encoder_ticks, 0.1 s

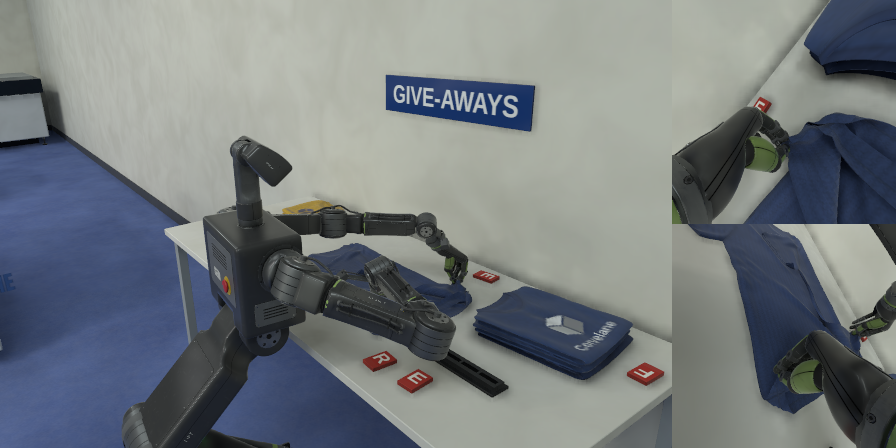R joints 67 50 -79 135 56 -67 35, 351 -82 30, -3 -4 -100, 63 77 -5, 0, tips 13 48 122, 22 50 126, 3 51 126, -12 50 122, -28 53 109. L joints 81 -2 -79 36 62 -58 27, 689 -10 35, -5 0 -100, -97 25 5, 0, tips 15 -49 120, 21 -57 126, 5 -58 125, -13 -51 122, -28 -53 110. Torso joints 332. Base. Camera -405 -1262 828, 44 83 -34, 88 -48 -3
2809,2620,1154,3584,2681,1288,2444,0,13,48,122,22,50,126,3,51,126,-12,50,122,-28,53,109,2972,2029,1148,2454,2754,1393,2351,0,15,-49,120,21,-57,126,5,-58,125,-13,-51,122,-28,-53,110,332,0,0,2048

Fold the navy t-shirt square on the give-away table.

2808,2620,1154,3584,2681,1288,2444,0,13,45,122,23,50,126,3,51,127,-12,51,122,-28,53,109,2972,2029,1147,2454,2754,1393,2351,0,21,-79,100,19,-31,112,5,-45,119,-13,-51,122,-28,-54,110,332,0,0,2048
